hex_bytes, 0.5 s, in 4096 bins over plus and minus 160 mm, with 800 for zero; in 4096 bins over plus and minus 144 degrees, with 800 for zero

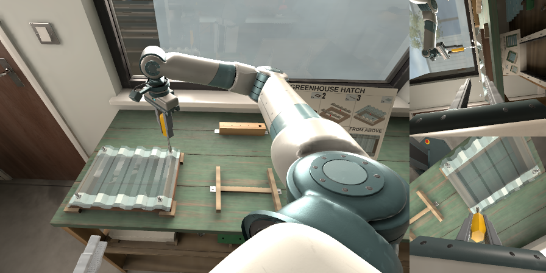R -140 476 517, 0 100 0, -71 0 70, 28. L -295 578 170, 4 -1 100, 0 100 1, 40. Base. Head -45 44. Camera 646, 0 70 72, 100 0 0

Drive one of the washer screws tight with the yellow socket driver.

8068067A98007FF56DFFF800800800800800800AF7800800800800800
